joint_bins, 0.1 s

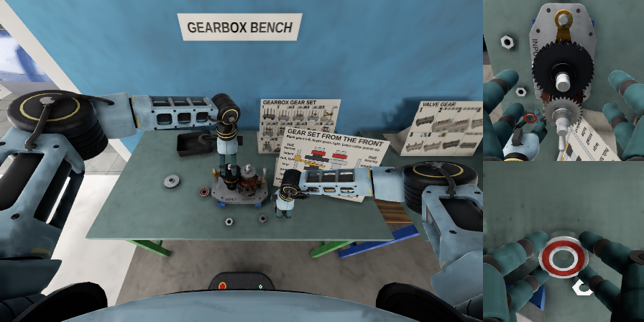R joints 72 39 -115 98 -112 58 68, 403 -168 48, -1 0 -100, -100 0 1, 27, tips 19 -21 130, 19 22 130, -19 20 130, -19 -21 130. L joints 98 18 -109 83 -80 75 63, 503 45 256, 0 1 -100, 100 0 0, 82, tips 19 49 131, 19 -49 131, -19 -49 131, -19 49 131. Torso joints 855. Base. Head 0 52. Camera 131 -2 729, 62 0 -78, 0 -100 0

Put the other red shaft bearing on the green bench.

128 128 128 128 128 128 128 27 128 128 128 128 128 128 128 128 128 128 128 128 128 128 128 128 128 128 128 186 128 128 128 128 128 128 128 128 128 128 128 128 128 128 128 128 128 128
